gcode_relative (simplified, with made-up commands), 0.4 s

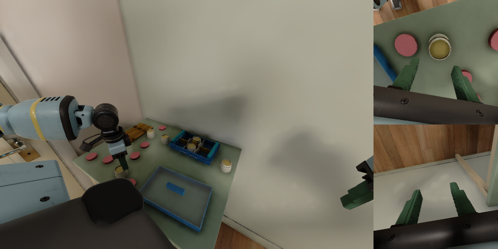R 496 -128 542, 14 4 -99, -24 97 0, 50. L 275 486 404, 0 0 -100, 28 96 0, 57. Base. Head 41 32. Camera 180 59 803, 64 56 -53, 66 -75 0

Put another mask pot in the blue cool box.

T2 G91 G1 X-15.9 Y6.4 Z0.0 A0.0 B-0.2 C-1.6 S57.5
